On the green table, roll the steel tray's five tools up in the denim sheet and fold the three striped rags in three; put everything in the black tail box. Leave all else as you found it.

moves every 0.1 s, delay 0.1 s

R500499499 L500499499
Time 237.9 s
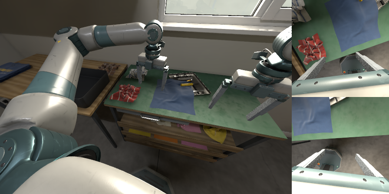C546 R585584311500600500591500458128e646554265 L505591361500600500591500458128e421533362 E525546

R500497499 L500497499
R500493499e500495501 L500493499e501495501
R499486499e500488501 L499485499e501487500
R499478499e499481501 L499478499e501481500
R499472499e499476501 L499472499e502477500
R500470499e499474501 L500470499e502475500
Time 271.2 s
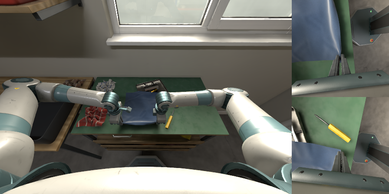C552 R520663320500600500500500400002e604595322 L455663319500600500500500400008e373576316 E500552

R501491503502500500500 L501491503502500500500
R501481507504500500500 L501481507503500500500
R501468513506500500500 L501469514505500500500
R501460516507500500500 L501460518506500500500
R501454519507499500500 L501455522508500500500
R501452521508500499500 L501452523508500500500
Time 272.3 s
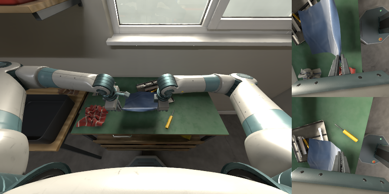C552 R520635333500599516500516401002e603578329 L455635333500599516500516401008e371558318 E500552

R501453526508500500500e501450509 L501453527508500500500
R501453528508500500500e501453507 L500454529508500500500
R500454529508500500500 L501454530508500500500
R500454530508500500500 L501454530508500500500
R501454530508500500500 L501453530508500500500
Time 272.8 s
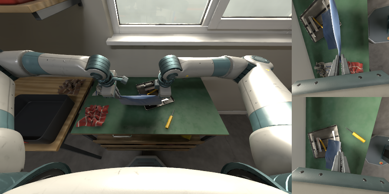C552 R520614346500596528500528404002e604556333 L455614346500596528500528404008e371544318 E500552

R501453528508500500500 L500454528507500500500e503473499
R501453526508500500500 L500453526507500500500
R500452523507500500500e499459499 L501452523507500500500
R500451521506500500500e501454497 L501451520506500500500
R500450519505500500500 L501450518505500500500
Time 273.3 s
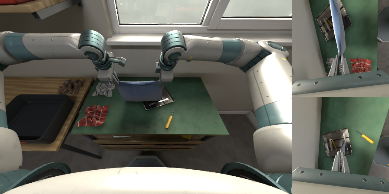C552 R520598356500593536500536407002e603546333 L455598356500593536500536407008e372535318 E500552

R501450516504500500500 L500450516504500500500
R501454513503500500500 L500453513504500500500
R501458511503500500500 L500459510
R500466507 L500466508
R500474505502500500500 L501474505502500500500
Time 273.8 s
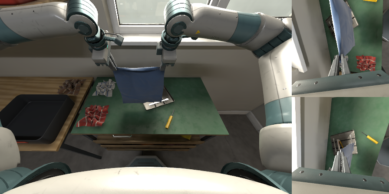C552 R520579363500591541500541409002e603532332 L455579363500591541500541409008e373526316 E500552

R500484502 L501484503
L501492500
hold
hold
hold
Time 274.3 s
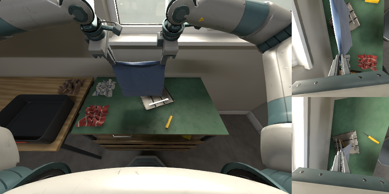C552 R520572365500591542500542409002e602528331 L455572365500590543500543410008e373523316 E500552

hold
hold
hold
hold
hold
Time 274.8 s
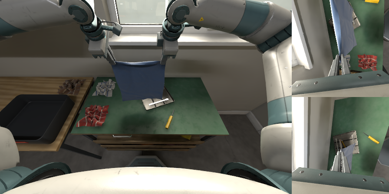C552 R520572365500591543500543409002e602528331 L455572365500590543500543410008e373523316 E500552

hold
hold
hold
hold
hold
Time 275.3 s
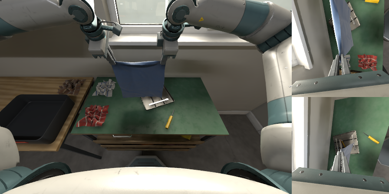C552 R520572365500591543500543409002e602528331 L455572365500590543500543410008e373523316 E500552

hold
hold
hold
hold
hold
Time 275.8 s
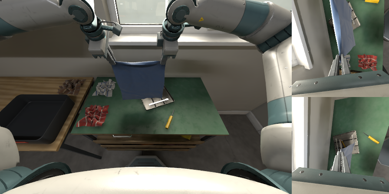C552 R520572365500591543500543409002e602528331 L455572365500590543500543410008e373523316 E500552

hold
hold
hold
hold
hold
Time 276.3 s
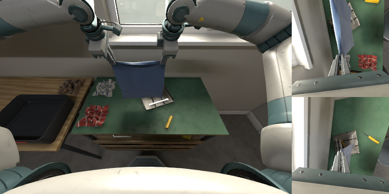C552 R520572365500591543500543409002e602528331 L455572365500590543500543410008e373523316 E500552

hold
hold
hold
hold
hold
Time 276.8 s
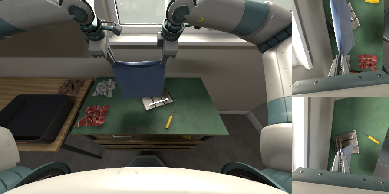C552 R520572365500591543500543409002e602528331 L455572365500590543500543410008e373523316 E500552

hold
hold
hold
B500499500
B500492500
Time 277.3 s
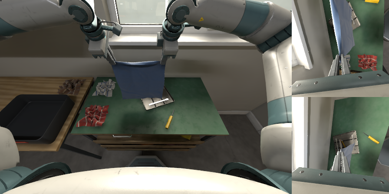C552 R520572365500591543500543409002e602528331 L455572365500590543500543410008e373523316 E500552

B501482500
R504499499 B501470500
B502459500
R506499499 B502450500
B502444500
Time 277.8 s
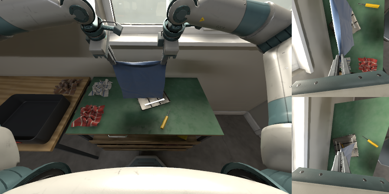C552 R521572365501590543500543410002e605528331 L456572365501590543500543410008e376523316 E500552

B502439500
B503436501
B503435501
B502436500
B502439499
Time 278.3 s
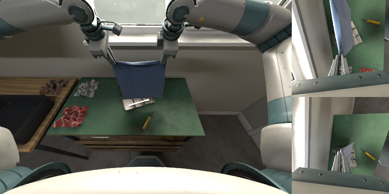C552 R520572365500591543500543409002e606528331 L455572365501590543500543410008e377523316 E500552

B502445500
B502452500
B501461500
B501471500
B501482500
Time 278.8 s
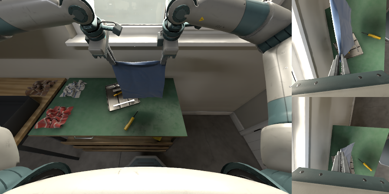C552 R519572365499591543500543409002e601528331 L455572365500590543500543410008e372523316 E500552

hold
hold
hold
hold
hold
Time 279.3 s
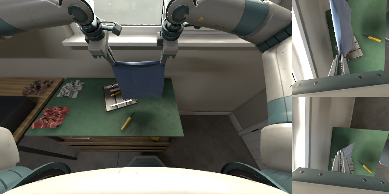C552 R520572365500591543500543409002e603528331 L455572365500590543500543410008e374523316 E500552

hold
hold
hold
hold
hold
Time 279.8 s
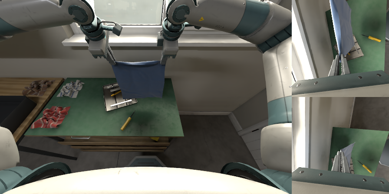C552 R520572365500591543500543409002e602528331 L455572365500590543500543410008e373523316 E500552

hold
hold
hold
hold
hold
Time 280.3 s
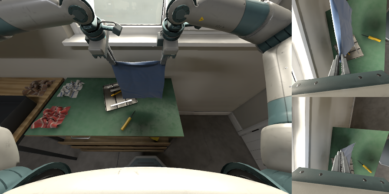C552 R520572365500591543500543409002e602528331 L455572365500590543500543410008e373523316 E500552

hold
hold
hold
hold
hold
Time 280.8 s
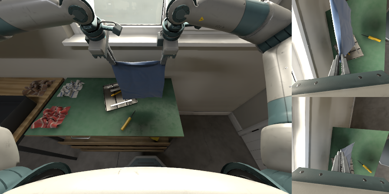C552 R520572365500591543500543409002e602528331 L455572365500590543500543410008e373523316 E500552

hold
hold
hold
hold
R510499509 L510499509
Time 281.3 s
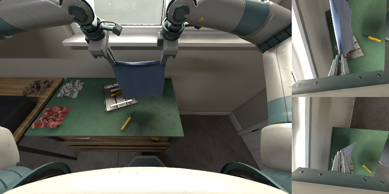C552 R520572365500591543500543409002e602528331 L455572365500590543500543410008e373523316 E500552

R520500520 L519499520
R532501532 L532500532
R541502540 L541502540
R544503542 L544503542
R544504540 L544504540
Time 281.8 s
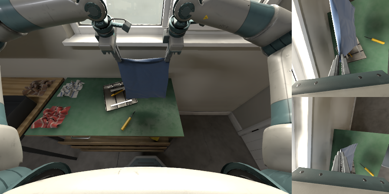C552 R529573376500591542500542409002e611532328 L465573376500591542500542409008e386523325 E500552

R541505536 L540505536
R537506531 L536506531
R533508527 L532508527501500500500e536504516
R529509523 L529510523
R525510518 L525510519
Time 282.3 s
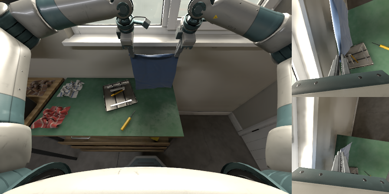C552 R544575389500591542500542409002e618535324 L479575389500591542500542409008e400524332 E500552

R522511515 L521511515
R517512511 L517512511
R512513508 L513514508
R508515504 L508516504
R504518500 L504519500
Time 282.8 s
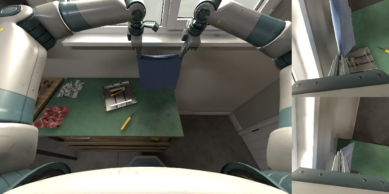C552 R553581396500591542500542409002e622540321 L488581396500591542500542409008e409528336 E500552

R501526494 L501525494
R499532488 L500532488
R499536483 L499536483
R499536480499500500500 L499536480499500500500e496520502
R499534478 L499534478e495517501
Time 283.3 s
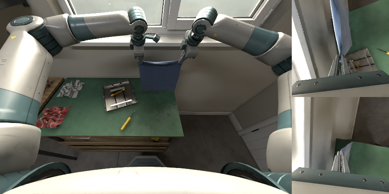C552 R554592393500590543500543410002e625545320 L489591393500590543500543410008e409533337 E500552

R499532476498500500500 L499532477498500500500
R499531474498500500500e507512494 L499532475498500500500
R499530473498500500500e507513494 L499531473497500500500e498515501
R499530472498500500500e507514493 L499530472e495516500
R499529470497500500500 L499529470498500500500e495517500
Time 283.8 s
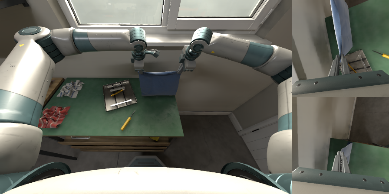C552 R554605384500591541500541409002e628551317 L489605384500591541500541409008e407539337 E500552

R499529469 L499529469498500500500
R499528469498500500500 L499528469498500500500
R499527468498500500500 L499528468497500500500
R499527468498500500500 L499528467
R499528467498500500500 L499527467498500500500
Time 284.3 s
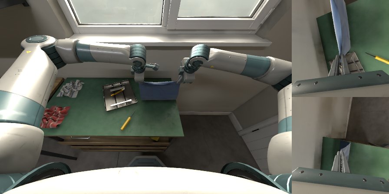C552 R554618371500593538500538407002e632558313 L489618371500593538500538407008e405548337 E500552

R499528467498500500500 L499527467498500500500
R499527467498500500500 L499527468498500500500
R499527468497500500500e504513493 L498528468497500500500
R499528468497500500500e504513493 L499528468497500500500
R499528469497500500500 L499529468497500500500
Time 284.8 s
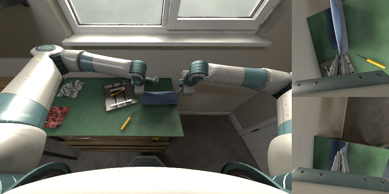C552 R554629359500594535500535406002e634564310 L489629360500593536500536407008e405554337 E500552

R499529469497500500500 L499529469497500500500
R499529469496500500500 L499529469496500500500
R498529470496500500500 L499529470496500500500
R498529470496500500500 L499530470496500500500
R499529469496500500500 L499530469496500500500
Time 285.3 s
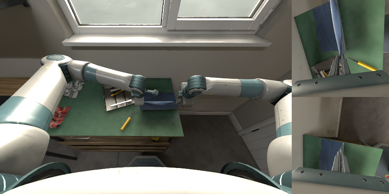C552 R554641347500595531500531405002e636571307 L489641348500595531500531405008e406564337 E500552

R499529469496500500500 L499529470496500500500
R499528469496500500500 L499528468495500500500
R499528468495500500500 L499528468496500500500
R499527468496500500500e500514493 L499527468496500500500e503521497
R499526467495500500500 L499527467496500500500
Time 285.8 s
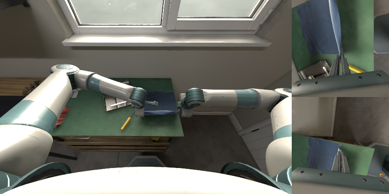C552 R553655334500597525500525403002e636579303 L489655334500597525500525403008e408576335 E500552

R499525466495500500500 L499525467495500500500
R499523466494500500500 L499523465494500500500
R499520467494500500500 L499520468494500500500
R499516470495500500500 L499517470495500500500
R499512475496500500500 L499513476496500499500
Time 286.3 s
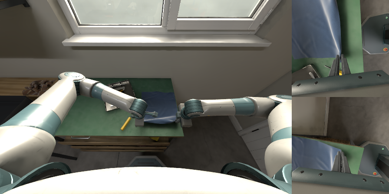C552 R553664322500598518500518402002e636584301 L489664322500598518500518402008e410583333 E500552

R499509481496500500500 L499509481496500500500
R499505488 L499505488
hold
hold
hold
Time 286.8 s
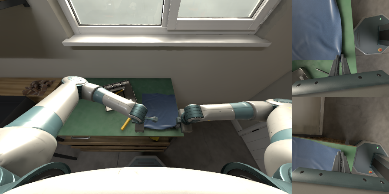C552 R553668315500599514500514401002e637587299 L489668315500599514500514401008e410587332 E500552

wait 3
R499499499
hold
hold
R499500499501500500540 L499499499501500499538
R499500499501500500540
R499499498500500500526
L499500499500500500500
